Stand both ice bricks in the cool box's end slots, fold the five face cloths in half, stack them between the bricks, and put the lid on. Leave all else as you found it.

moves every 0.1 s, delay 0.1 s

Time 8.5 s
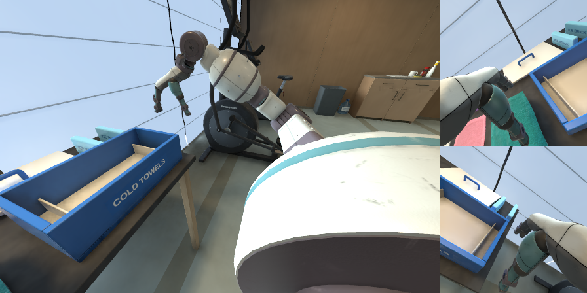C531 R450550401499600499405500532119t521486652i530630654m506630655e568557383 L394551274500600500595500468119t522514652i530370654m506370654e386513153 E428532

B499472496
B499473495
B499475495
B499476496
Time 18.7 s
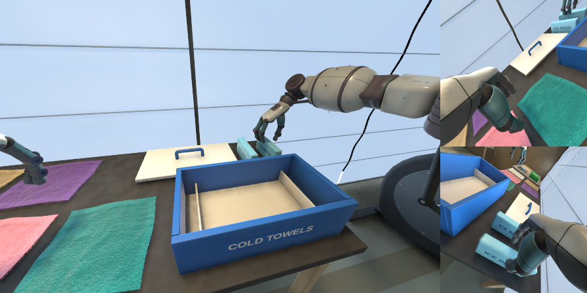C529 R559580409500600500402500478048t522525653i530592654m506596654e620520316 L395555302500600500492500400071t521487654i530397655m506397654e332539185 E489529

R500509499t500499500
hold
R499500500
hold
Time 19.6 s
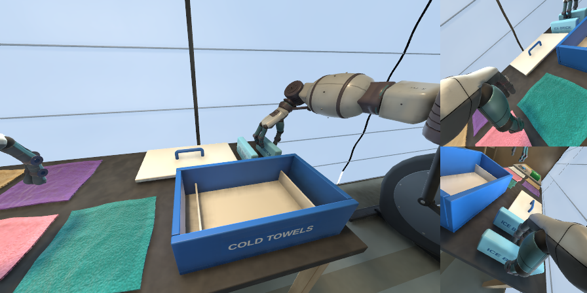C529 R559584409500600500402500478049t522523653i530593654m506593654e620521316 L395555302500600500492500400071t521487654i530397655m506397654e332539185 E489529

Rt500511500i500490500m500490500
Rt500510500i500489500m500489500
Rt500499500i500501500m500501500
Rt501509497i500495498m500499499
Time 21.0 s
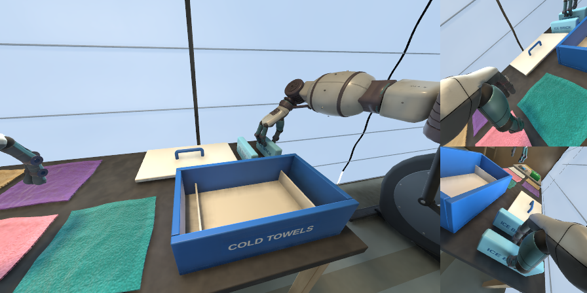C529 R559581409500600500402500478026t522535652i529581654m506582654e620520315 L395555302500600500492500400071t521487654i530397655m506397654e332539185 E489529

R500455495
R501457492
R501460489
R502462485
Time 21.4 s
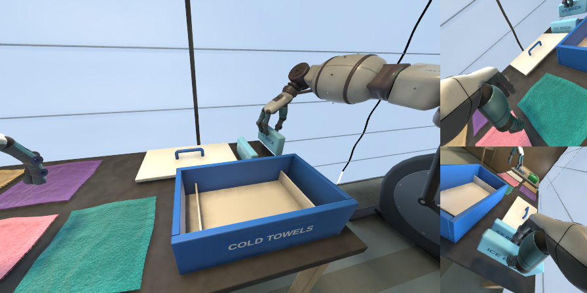C529 R559565407500600500402500479026t522535652i529581654m506582654e620513314 L395555302500600500492500400071t521487654i530397655m506397654e332539185 E489529

R502465479
R503469473
R504477467
R504484462
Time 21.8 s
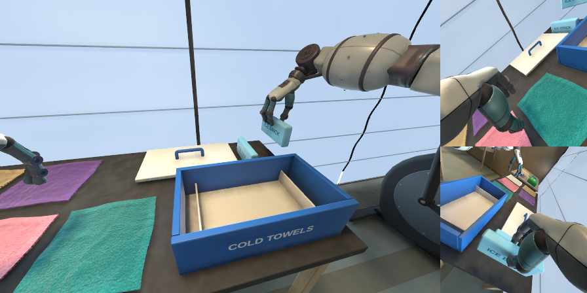C529 R560551399500600500402500479026t522535652i529581654m506582654e626508307 L395556302500600500492500400071t521487654i530397655m506397654e332539185 E489529

R504490460
R504492460
R504494460
R504495460
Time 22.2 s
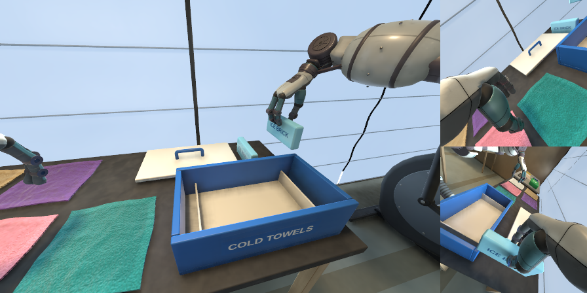C529 R562546382501600501402501479026t522535652i529581654m506582654e640507294 L395555302500600500492500400071t521487654i530397655m506397654e332539185 E489529

R504497459
R504498459
R505499459
R505499460
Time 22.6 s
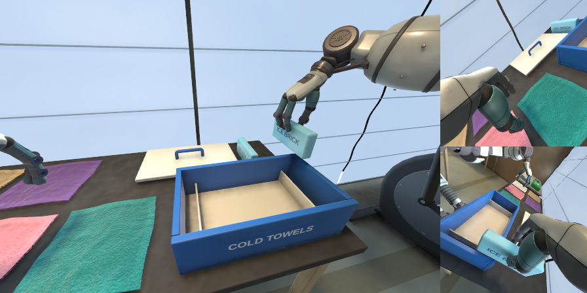C529 R563546367501600501402501479026t522535652i529581654m506582654e648509286 L395555302500600500492500400071t521487654i530397655m506397654e332539185 E489529

R505499460
R505500460
R505502460
R505503461
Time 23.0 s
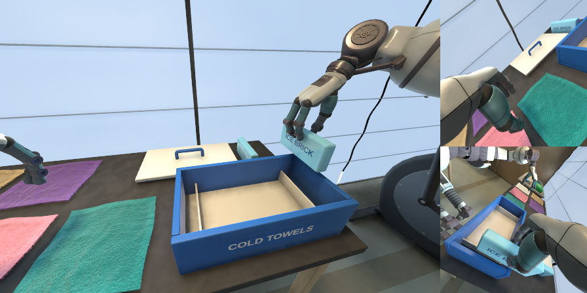C529 R565546351500600501402501479026t522535652i529581654m506582654e656515275 L395555302500600500492500400071t521487654i530397655m506397654e332539185 E489529

R504503468
R503502477
R501501488
hold
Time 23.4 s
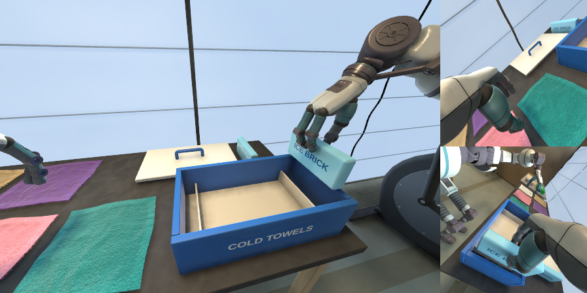C529 R567548337500600500402500479026t522535652i529581654m506582654e663521266 L395555302500600500492500400071t521487654i530397655m506397654e332539185 E489529

hold
hold
hold
R501501499
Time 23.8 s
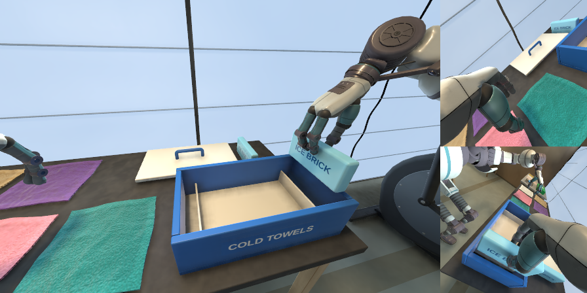C529 R567548337500600500402500479026t522535652i529581654m506582654e663521266 L395555302500600500492500400071t521487654i530397655m506397654e332539185 E489529

R501503499t502528490m501490496
R500504499
R500504500
R500505500
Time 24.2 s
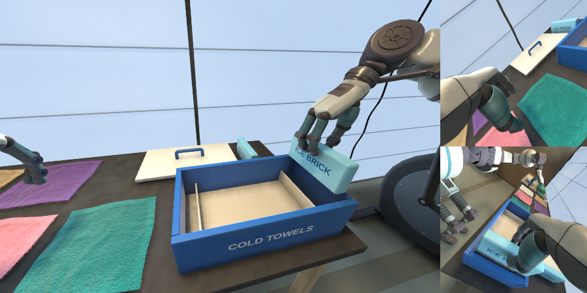C529 R567549336500600500402500479026t521535652i529581654m506582654e663522266 L395555302500600500492500400071t521487654i530397655m506397654e332539185 E489529

R500505499500500501500
R500504499
R500504499
R500504499
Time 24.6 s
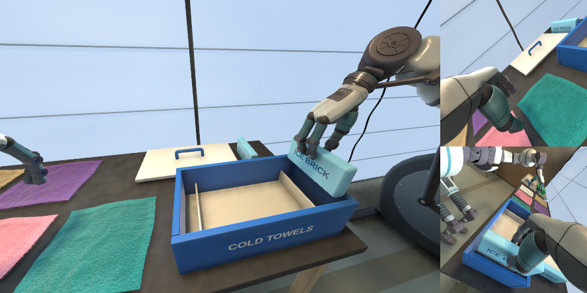C529 R567552336499600500402499479026t521535652i529581654m506582654e663523265 L395555302500600500492500400071t521487654i530397655m506397654e332539185 E489529

R500504500
R500504500
R500505500
R500505499
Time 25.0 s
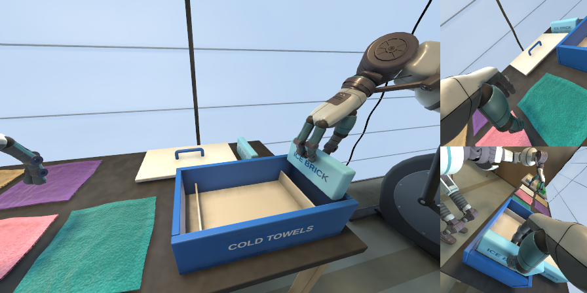C529 R567555336500600500402499479026t521535652i529581654m506582654e664524265 L395555302500600500492500400071t521487654i530397655m506397654e332539185 E489529

R500504500
R500504500e500504501
R500505500e501506500
R500505499
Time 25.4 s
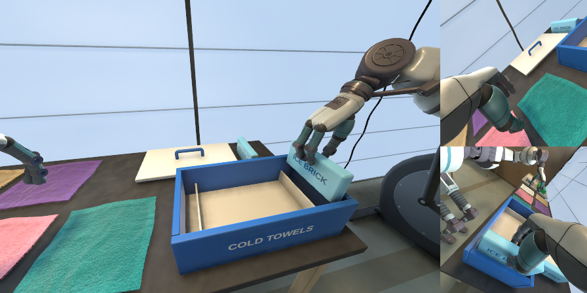C529 R567557336500600500402499479026t521535652i529581654m506582654e664526265 L395555302500600500492500400071t521487654i530397655m506397654e332539185 E489529

R500504500
R500504499
R500504499
R500504499
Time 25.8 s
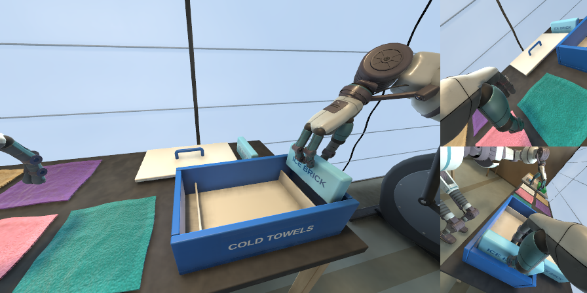C529 R568559336500600500402499479026t521535652i529581654m506582654e664527265 L395555302500600500492500400071t521487654i530397655m506397654e332539185 E489529

R500504500
R500505500
R500504500
R500504500
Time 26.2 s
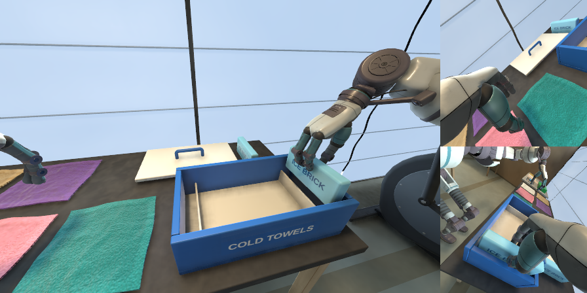C529 R568561336500600500402500479026t521535652i529581654m506582654e664527264 L395555302500600500492500400071t521487654i530397655m506397654e332539185 E489529

R499504500
R499505499
R500505499
R500504500
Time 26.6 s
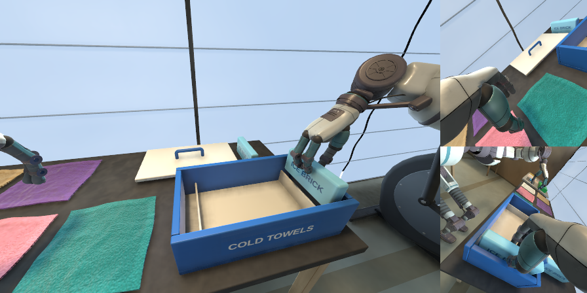C529 R567564336500600500402499479026t521535652i529581654m506582654e665528264 L395555302500600500492500400071t521487654i530397655m506397654e332539185 E489529

R500504500
R500504500
R500505500
R500505500
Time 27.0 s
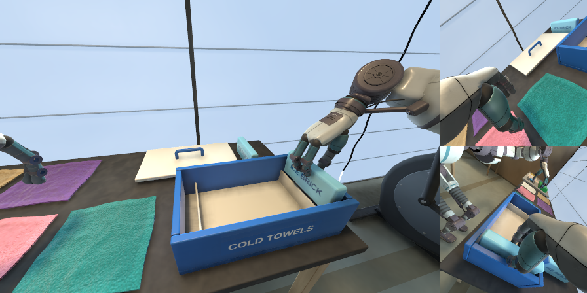C529 R567567336500600500402500479026t521535652i529581654m506582654e665528264 L395555302500600500492500400071t521487654i530397655m506397654e332539185 E489529

R500498500
R500498500
hold
hold
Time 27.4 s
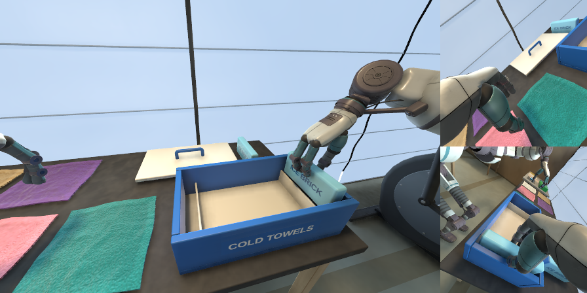C529 R568567336500600500402500479026t521535652i529581654m506582654e665528264 L395555302500600500492500400071t521487654i530397655m506397654e332539185 E489529

hold
Rt504528491i500479493m500489496
R500500500t503521494i500484495m500492497
Rt501507498i500495499m500497499
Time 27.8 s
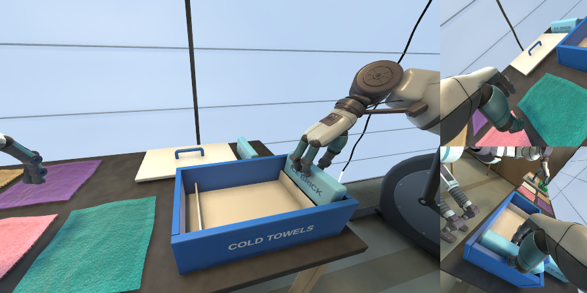C529 R567567336500600500402500479026t521535652i529581654m506582654e665528264 L395555302500600500492500400071t521487654i530397655m506397654e332539185 E489529

R500500499t499500500i499500500m500501500
Rt499500500i500501500
Rt500499500m500501500
Ri500501500
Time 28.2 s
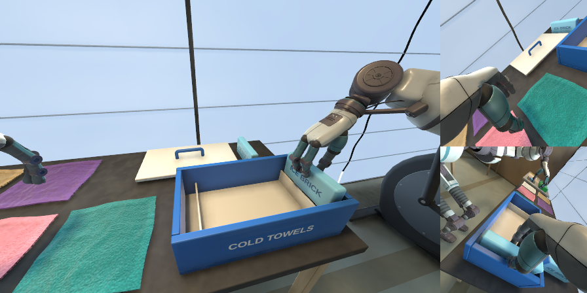C529 R567567336500600500402500479029t521534653i529583655m506584654e665528264 L395555302500600500492500400071t521487654i530397655m506397654e332539185 E489529

Rt500497500i500502500m500502500
hold
hold
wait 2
R499492503t501497500i500502500m500501500
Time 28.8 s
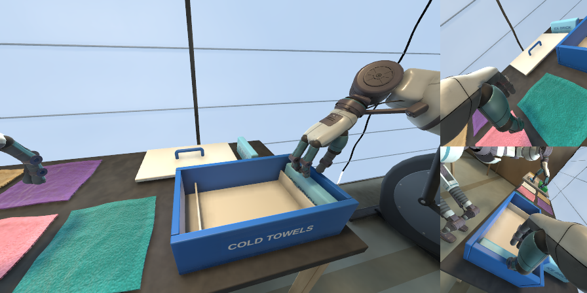C529 R567567336500600500402500479033t521531652i529585654m506585654e665528264 L395555302500600500492500400071t521487654i530397655m506397654e332539185 E489529

R496484508
R489482518t500495500i500504500m500504500
R483487528500499499500t500498500i500502500m500502500
R478493535t500496501i500504500m500504500
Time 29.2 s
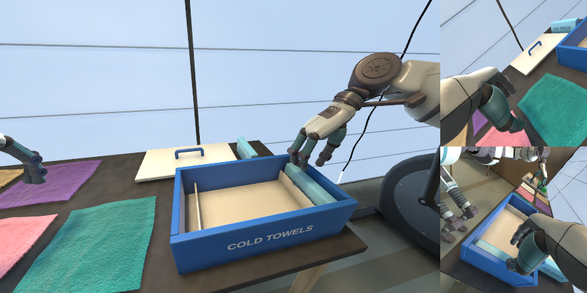C529 R566562339499600500402499479038t521528652i529587654m506587654e663525267 L395555302500600500492500400071t521487654i530397655m506397654e332539185 E489529

R475498538t500498501
R474500538t500497500i500503500m500503500
R475500538t500499500
R475500538t500498500i500502500m500502500e473488532
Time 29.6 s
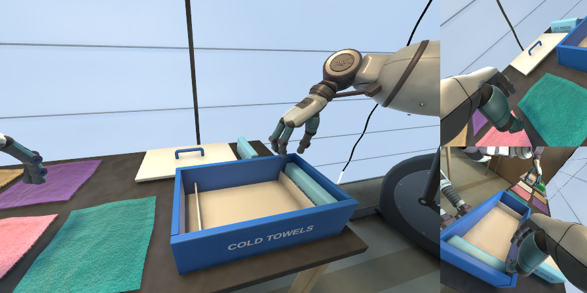C529 R555560356500600499402500478046t521524653i530591654m506591654e650512284 L395555302500600500492500400071t521487654i530397655m506397654e332539185 E489529

R475500538
R476501539t501498500i500502500m500502500
R477501539
R479503540t500499500
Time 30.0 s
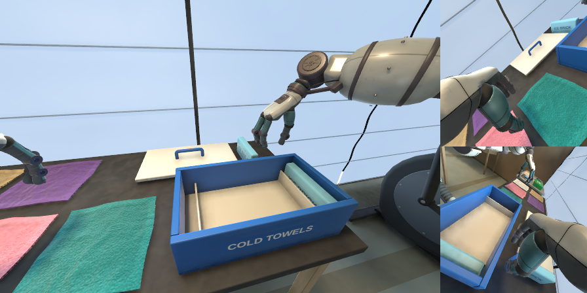C529 R545560372500600499402500478050t521523653i530593655m506593654e637508298 L395555302500600500492500400071t521487654i530397655m506397654e332539185 E489529

R480505540
R481509540
R482513540
R483518538
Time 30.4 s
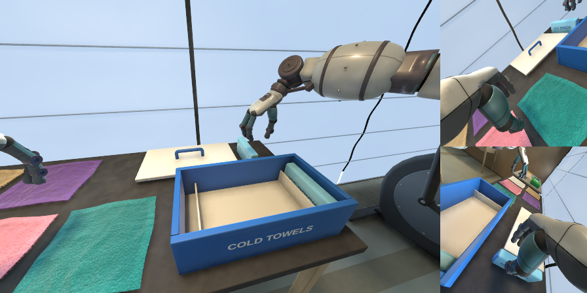C529 R537563388500600499402500478052t521522653i530594655m506594654e623508310 L395555302500600500492500400071t521487654i530397655m506397654e332539185 E489529

R485523534e474516522
R490533523e485524517
R496540512e496526510
R500536505
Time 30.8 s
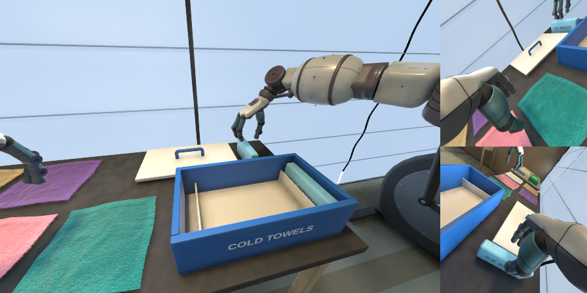C529 R531574400500600499402500478052t521522653i530594655m506594654e615516318 L395555302500600500492500400071t521487654i530397655m506397654e333539185 E489529

R501526501
R500513500
R500505499501500500500
R500500500
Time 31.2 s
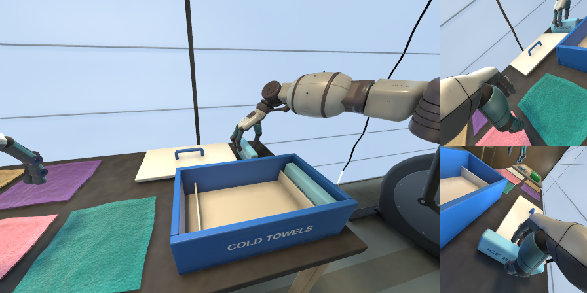C529 R531583401500600499402500478052t521522653i530594655m506594654e615519318 L395555302500600500492500400071t521487654i530397655m506397654e332539185 E489529

hold
Rt500502500i500498500m500498500
Rt500506500i500495500m500495500
Rt500509500i500492500m500492500
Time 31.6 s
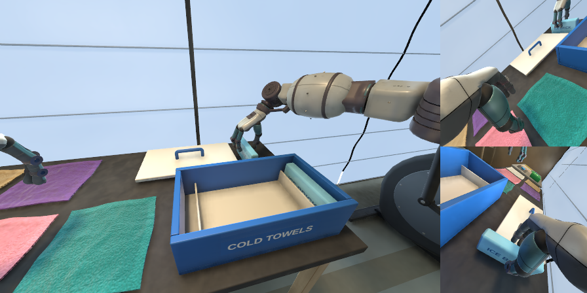C529 R531583401500600500402500478047t521524653i530592655m506592654e615519318 L395555302500600500492500400071t521487654i530397655m506397654e332539185 E489529

Rt500510500i500490500m500490500
Rt500510500i500489500m500489500
Rt500510500i500490500m500493500
Rt501506499i500496499m500499499
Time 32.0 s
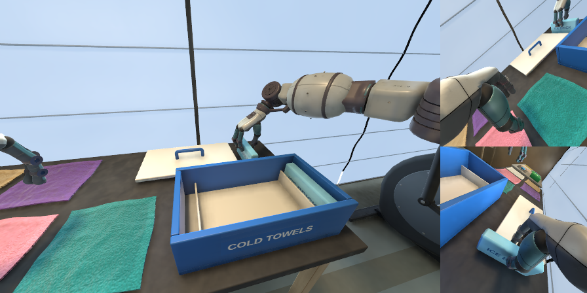C529 R531583401500600500402500478028t521533654i530582655m506582655e616519318 L395555302500600500492500400071t521487654i530397655m506397654e332539185 E489529

Rt502518494i500489496m500496497
Rt503529489i500482493m500491496
Ri500481493
Rt503530489i499478493m501488496
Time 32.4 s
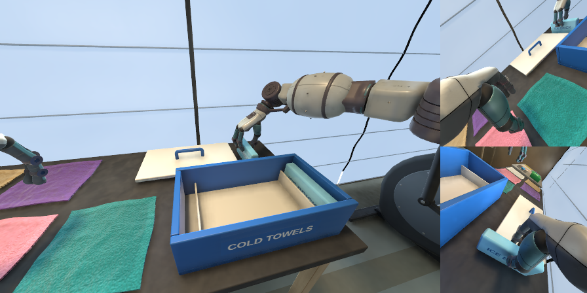C529 R531583401500600500402500478026t522535653i530582654m506582654e615519318 L395555302500600500492500400071t521487654i530397655m506397654e332539185 E489529

Rt503530490
hold
Ri500479493
hold
R499498500
R499491500
R500481500
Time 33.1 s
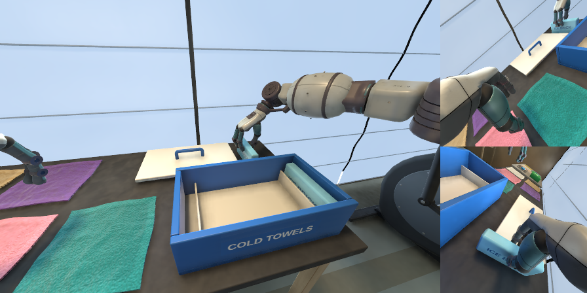C529 R531583401500600500402500478026t521535653i530581654m506581654e615519318 L395555302500600500492500400071t521487654i530397655m506397654e332539185 E489529

R500467498
R498458496
R496454493
R493456491
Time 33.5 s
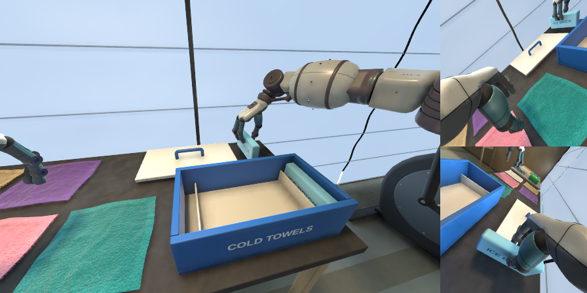C529 R531568400500600500402500478026t521535653i530581654m506581654e615513317 L395555302500600500492500400071t521487654i530397655m506397654e332539185 E489529

R490460486
R486463483
R483468477
R480473473
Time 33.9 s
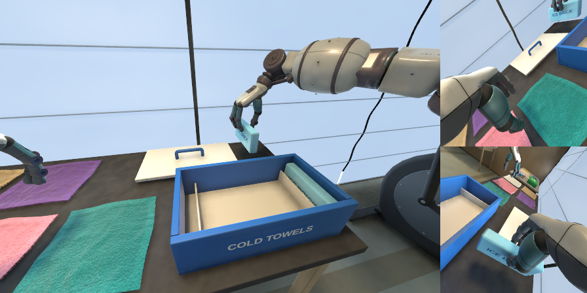C529 R526555394500600500402500478026t521535653i530581654m506581654e615508315 L395555302500600500492500400071t521487654i530397655m506397654e332539185 E489529

R478480469
R477485467
R477490465
R477492465
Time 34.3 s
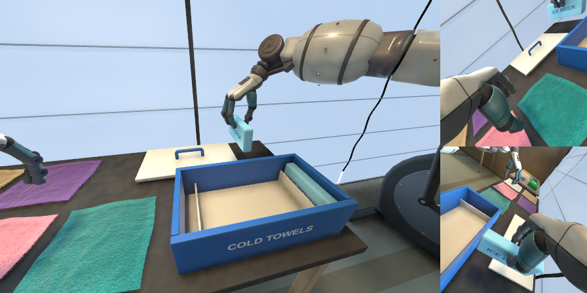C529 R516547380500600500402501478026t521535653i530581654m506581654e618501311 L395555302500600500492500400071t521487654i530397655m506397654e332539185 E489529

R477493465
R476493464
R476495464
R477496463500501501500
